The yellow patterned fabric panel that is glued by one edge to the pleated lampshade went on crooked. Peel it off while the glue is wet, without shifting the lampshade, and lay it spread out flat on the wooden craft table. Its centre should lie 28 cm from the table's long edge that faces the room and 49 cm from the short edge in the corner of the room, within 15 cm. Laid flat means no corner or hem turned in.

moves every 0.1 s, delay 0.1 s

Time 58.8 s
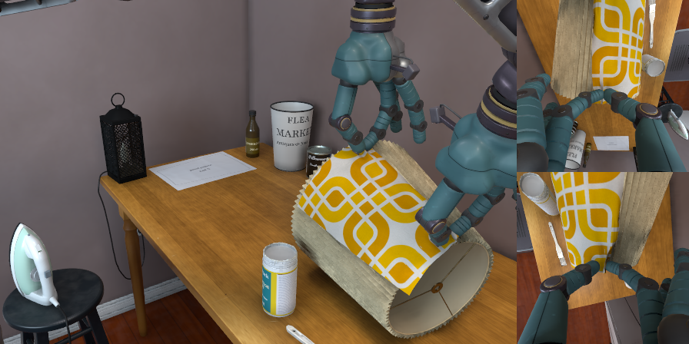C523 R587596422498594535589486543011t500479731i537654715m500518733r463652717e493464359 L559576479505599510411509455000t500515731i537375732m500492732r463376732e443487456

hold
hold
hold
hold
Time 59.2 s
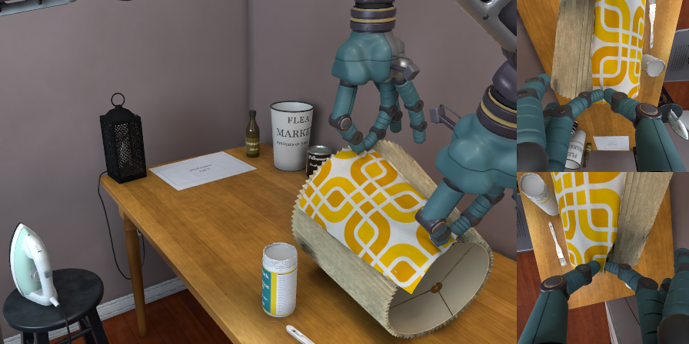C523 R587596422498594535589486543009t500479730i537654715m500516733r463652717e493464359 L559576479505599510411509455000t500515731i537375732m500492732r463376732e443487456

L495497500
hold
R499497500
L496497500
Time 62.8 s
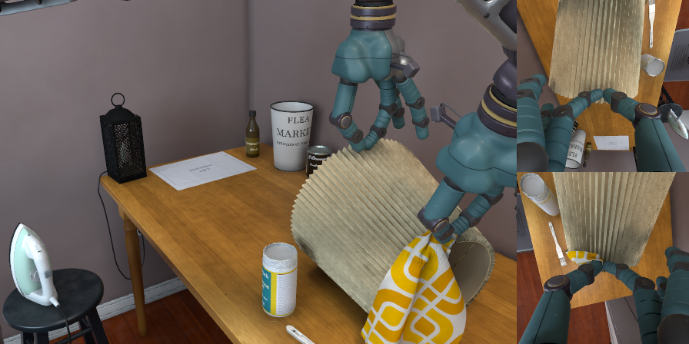C523 R587595422498594535589486543000t500485731i537640724m500512733r463641724e493464359 L559575479505599510411509455000t500514731i537365727m500489735r463365727e443487456

Rt500516493i500497501m500477489r500496502 Li500494496r500493496
Ri500497502m500476489 Li500496497
Rt500517493i500497502m500475488r500497502
Rt500518492i500497501m500474487r500497502 Lr500499499
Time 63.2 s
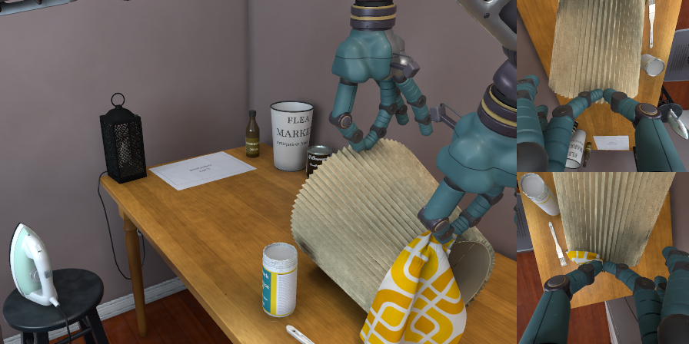C523 R587595422498594535589486543000t500485731i537636726m500512733r463636726e493464359 L559575479505599510411509455000t500515731i537356722m500490735r463356722e443487456

Ri500497502m500473487r500497502
Rt500519491i500497501m500472486r500497502
Ri500497501m500471485r500497501
Rt500520491i500497501m500470485r500497501
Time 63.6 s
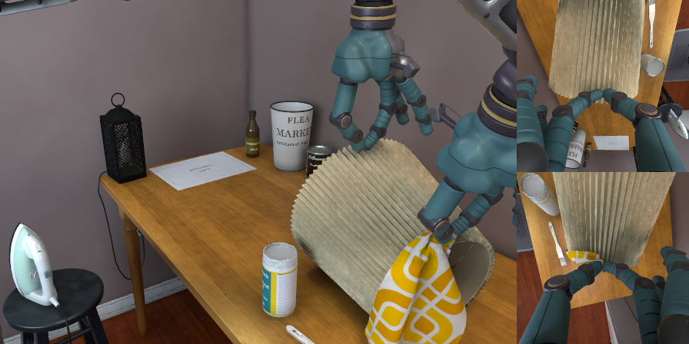C523 R587595422498594535589486543000t500485731i537633728m500512733r463633728e493464359 L559575479505599510411509455000t500515731i537356722m500490735r463355721e443487456

Rt500521490i500498501m500469484r500497501
Ri500498502m500468483r500497501
Rt500522490i500497502m500467483r500497502
Rt500523489i500496502m500466482r500497502
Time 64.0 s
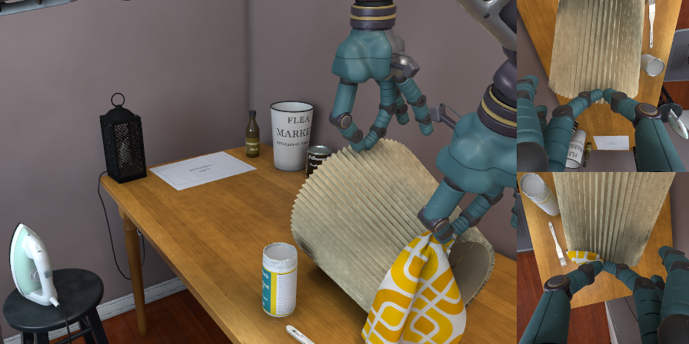C523 R587595422498594535589486543000t500485731i537630730m500512733r463629730e493464359 L559575479505599510411509455000t500515731i537356722m500490735r463355721e443487456

Ri500496501r500497502
Ri500497501r500497501
Ri500498501r500497501
hold
hold
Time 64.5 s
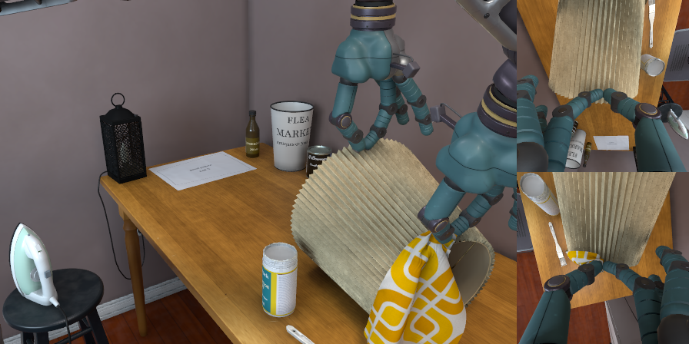C523 R587595422498594535589486543000t500485731i537625732m500512733r463625732e493464359 L559575479505599510411509455000t500515731i537356722m500490735r463355721e443487456

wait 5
R498497500
R498496500
hold
R498495501 L495499500
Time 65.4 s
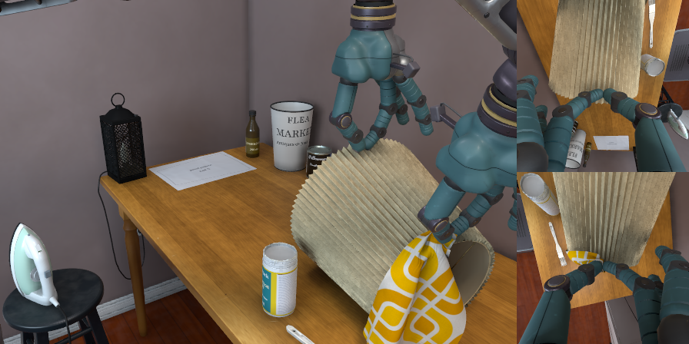C523 R587595422498594535589486543000t500485731i537625732m500512733r463625732e493464359 L559575479505599510411509455000t500515731i537356722m500490735r463355721e443487456

R498494501 L495500500
R498493500 L495501500m500502499
R497492499 L494500499
R497491499 L492499498t500497499m500504499
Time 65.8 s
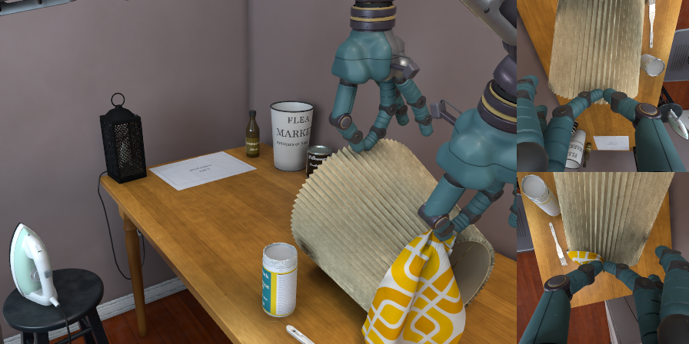C523 R587594422498594535589486543000t500485731i537625732m500512733r463625732e492463359 L559575479505599510411509455000t500515731i537356722m500490734r463355721e443486456

R496488499 L489499497
R495485499 L488499497t500498499m500502499
R495483498 L487499497t500497499i500499500m500503499
R494482498 L487498497
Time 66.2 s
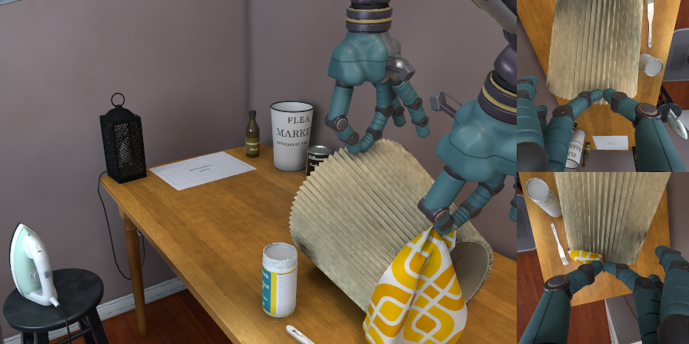C523 R586590421498594535589486542000t500485731i537625732m500512733r463625732e491460358 L557576478505599510411509455000t500515731i537356721m500490735r463355721e440478459

R494481497 L489498497t500498499m500502499
R494480498 L490498498
R494481498 L492497498t500499499m500501499
R494482498 L496495500
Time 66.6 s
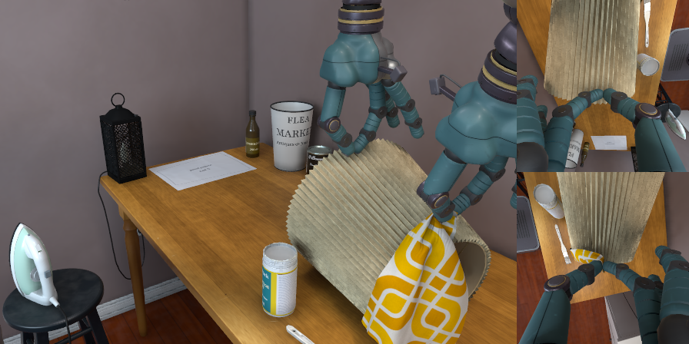C523 R585583420498594535590486542000t500485731i537625732m500512733r463625732e489455357 L553576477505599510411509455000t500514731i537355721m500490734r463355721e437471461

R495485498 L498492500
R496488498 L498489500m500502499
R497490499 L497482499
R496492499 L495476499t500498499
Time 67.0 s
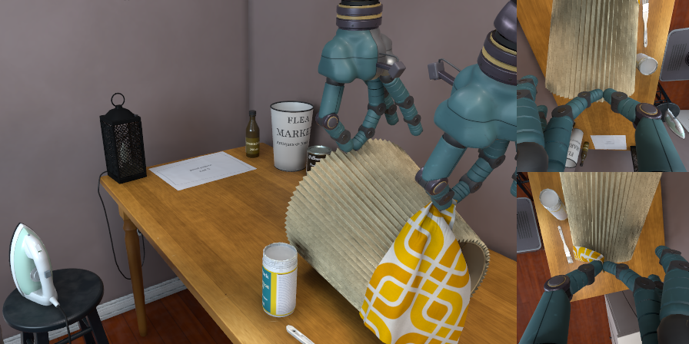C523 R583577419498594535589486542000t500485731i537625732m500512733r463625732e486451356 L552574477505599510411509455000t500515731i537355721m500489734r463355721e436469461

L495480499
L496490500
R499498500
hold
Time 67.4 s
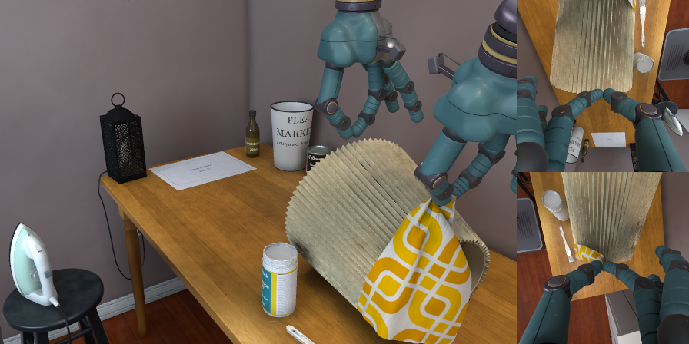C523 R582575419498594535589486542000t500485731i537625732m500512733r463625732e486450355 L551567476505599510411509455000t500514731i537355721m500489734r463355721e435466461

hold
hold
hold
hold
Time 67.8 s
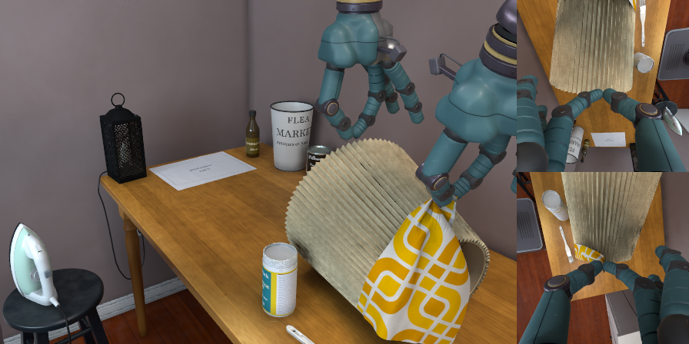C523 R583576419497594535590486542000t500485731i537625732m500512733r463625732e486450355 L552567477505599510411509455000t500514731i537355721m500489734r463355721e435466461

L497498501m500503499
hold
hold
hold
R493492496 L491496502499499499500
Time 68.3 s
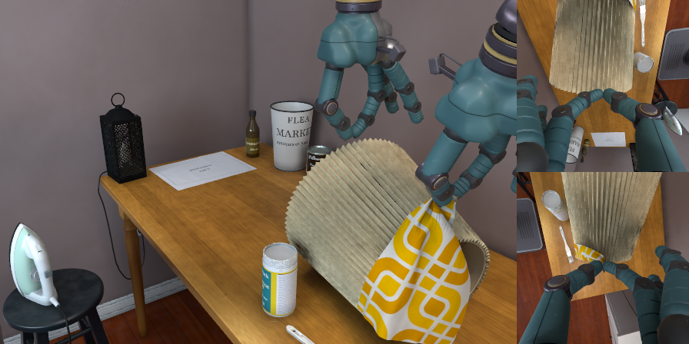C523 R583576419498594535589486542000t500485731i537625732m500512733r463625732e486450355 L551567477505599510411509455000t500514731i537355721m500489734r463355721e435466461

R486487491500500499500 L484494506
R478478485 L474490511498498498500
R473473480499499499500 L468487512497498498500m500502500r500499500
R471471477499498498500 L465486514496497497500t500508501i500495496m500492501r500495497
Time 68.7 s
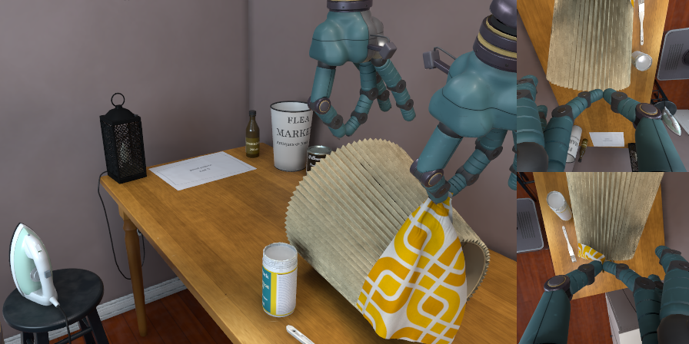C523 R578572416499594535589485542000t500485731i537625732m500512733r463625732e482443352 L546566479506599509412509453000t500514731i537355721m500489734r463355721e430458465

R470471477 L465487515495497498500t500524502i500487490m500473502r500487491
R470471478499499500500 L464488515495497498500t500536501i500482486m500463501r500483487
R470471479498499500500 L464489516496497499500t500531500m500469500r500486489
R467471483498499500500 L462490518496497499500
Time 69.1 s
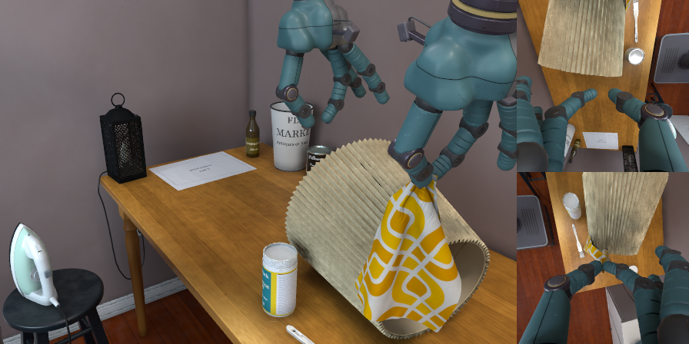C523 R567560406502594535588482543000t500485731i537625732m500512733r463625732e469429343 L532561485510599504414511449037t500533733i537343713m500468736r463343713e415442475

R464471488499499500500 L460491521495496499500m500494499
R460471496499498500500 L457494524494497497500t500502500i500499499r500499499
R458471503498498500500 L455496526494498496500e458485531
R455473513498498500500 L453500529493498495500
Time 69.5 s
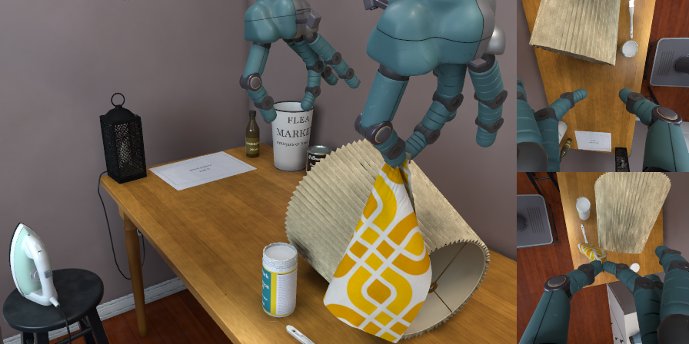C523 R552549400504594534587480544000t500485731i537625732m500512733r463625732e454416336 L516559493514599499417512445073t500552732i537336707m500451735r463336707e399431484

R455475522499498500500 L454503530492499494500m500501500
R456478528499498500500 L456506531492499493500t500499500
R458481532499499500500 L459508531493499494500
R458483535499499500500 L461509530493499494500
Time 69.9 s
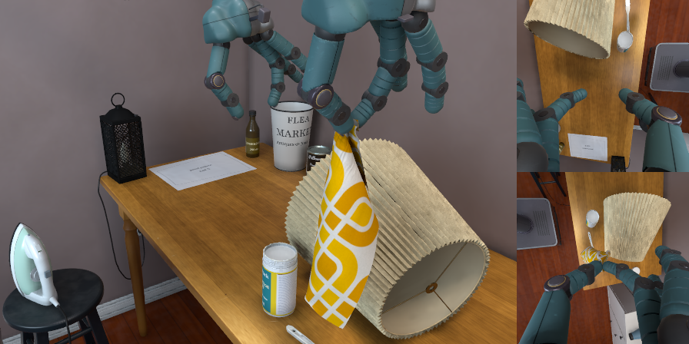C523 R534539408506594533586479546000t500485731i537625732m500512733r463625732e440407332 L498560504524597491420515442072t500551732i537336707m500451735r463336707e378425496

R459484536499498500500 L461511529493499494500
R460486537499498500500 L460512530493499494500
R460488537 L459514529492500494500
R461491539500499500500 L460516529492500494500e469514525
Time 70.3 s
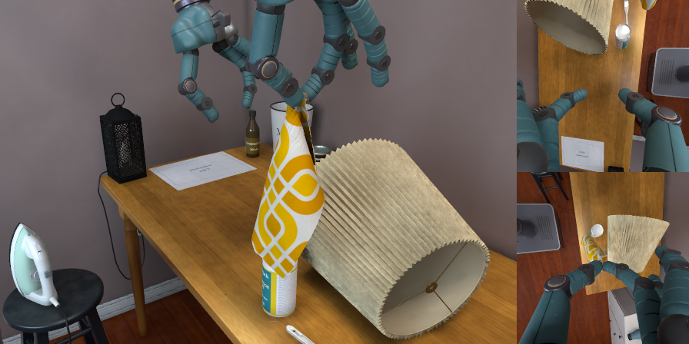C523 R518533423507595531585478547000t500485731i537625732m500512733r463625732e432403332 L482565516534593483422518440071t500551732i537336707m500452735r463336707e360425506

R463493540500499499500 L461518529491499494500e476513520
R465495542 L462520528490499494500e482515519
R466497543501498500500 L462522528490500494500e480523526
R468500543 L463525527490500494500e476531532
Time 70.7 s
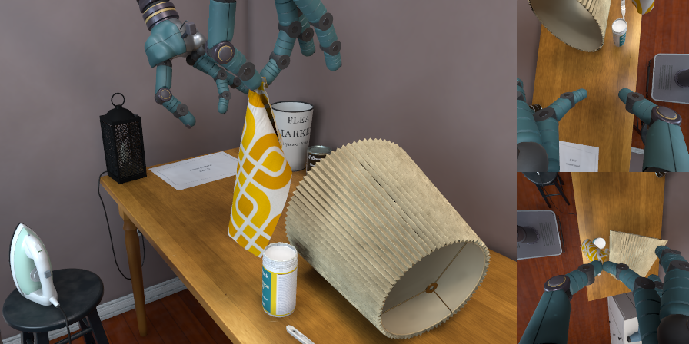C523 R502531440509595530585477548000t500485731i537625732m500512733r463625732e429402336 L466572528543586472424518438071t500551732i537336707m500452735r463336707e348430515

R469502544500499500500 L463526527490500494500e474536534
R470504545 L464527526490500494500e475540533
R471505545501499499500 L465527525490499494500e476543531
R472507543 L466528523490499494500e477545529
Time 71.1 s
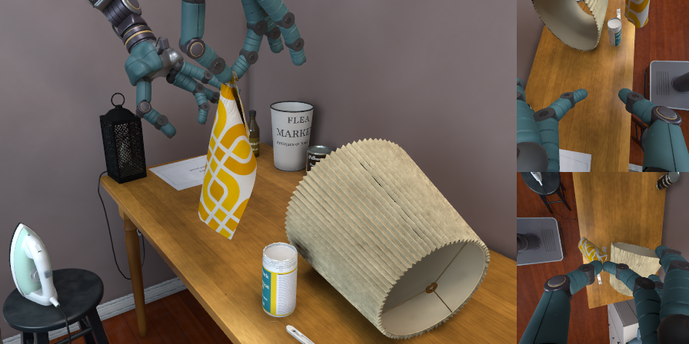C523 R489532460509595529584477549000t500485731i537625732m500512733r463625732e430402346 L451583539550577461425516436071t500551732i537336707m500452735r463336707e336442527

R472509542 L469527520490499493500e479546527
R475512538501499500500 L474525515492500494500e484542523
R478514534 L479523511494500496500e488537518
R481516529 L485520507495499498500
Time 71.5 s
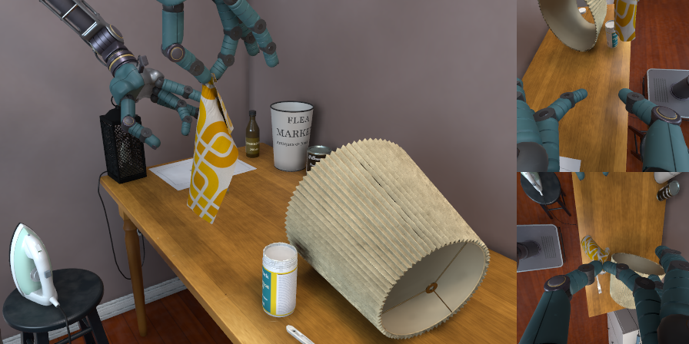C523 R477537480510595529584477550000t500485731i537625732m500512733r463625732e432404363 L437596549557565450426514434071t500551732i537336707m500452735r463336707e325463539

R482518525 L487518504496499499500
R483519524 L489517503497500498500
R484519524 L490517502498500498500
R485520524 L491517502497499498500
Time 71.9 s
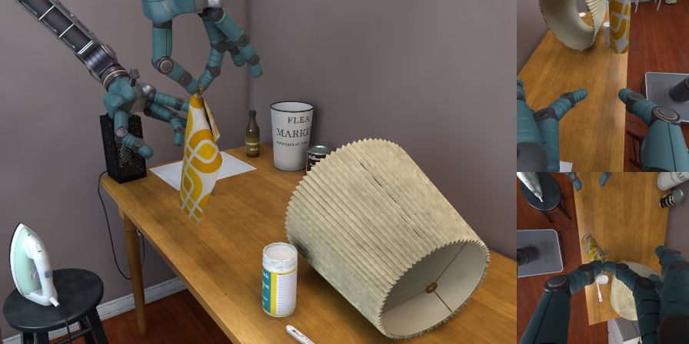C523 R470545491509595529584477550000t500485731i537625732m500512733r463625732e433406373 L433603551559560447427512433071t500551732i537336707m500452735r463336707e323471542

R485519522 L492515501497499498500
R488515517 L493512500498500499500
R492509511 L495508500499500500500
R496503504 L498502499500500500500
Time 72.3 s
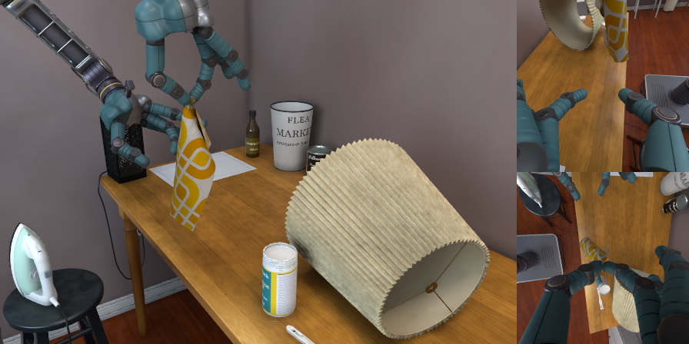C523 R464553501509595529584477550000t500485731i537625732m500512733r463625732e432409384 L429610553561556444427511432071t500551732i537336707m500452735r463336707e321480545

hold
R500498498 L500498498
hold
hold
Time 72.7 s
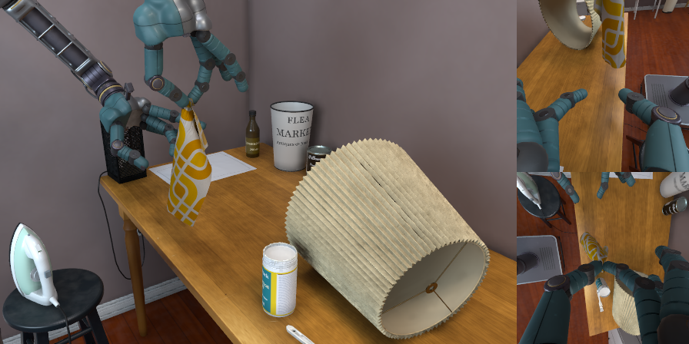C523 R463554503510595530583476550000t500485731i537625732m500512733r463625732e432409386 L429611553561556444427511432071t500551732i537336707m500452735r463336707e321481545

hold
L501498498
R501498496 L502498497
L502498497
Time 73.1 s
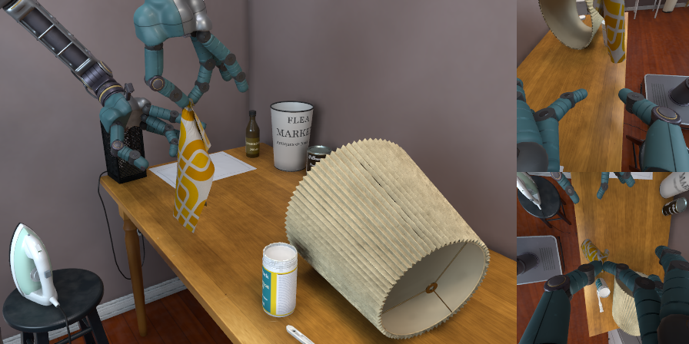C523 R463555503509595530583476550000t500485731i537625732m500512733r463625732e432409386 L429611553561556444427511432071t500551732i537336707m500452735r463336707e321481545

R501499497
L500498499
hold
hold
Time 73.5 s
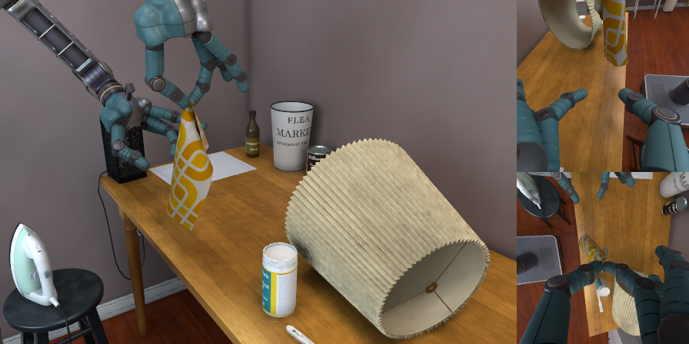C523 R463555502509595530583476550000t500485731i537625732m500512733r463625732e433409386 L430611552561556444427511432071t500551732i537336707m500452735r463336707e321481545

hold
hold
hold
hold
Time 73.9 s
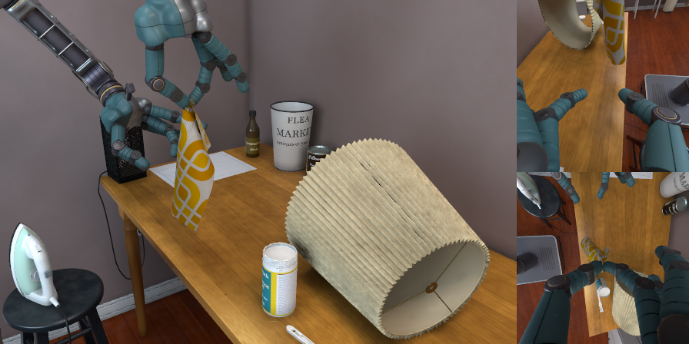C523 R463555502509595530583476550000t500485731i537625732m500512733r463625732e433409386 L430611552561556444427511432071t500551732i537336707m500452735r463336707e321481546

hold
hold
hold
hold
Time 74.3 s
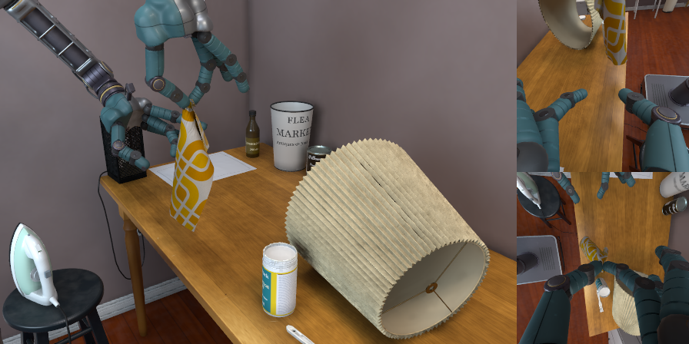C523 R463555502509595530583476550000t500485731i537625732m500512733r463625732e433409386 L430611552561556444427511432071t500551732i537336707m500452735r463336707e321481546

hold
hold
hold
hold
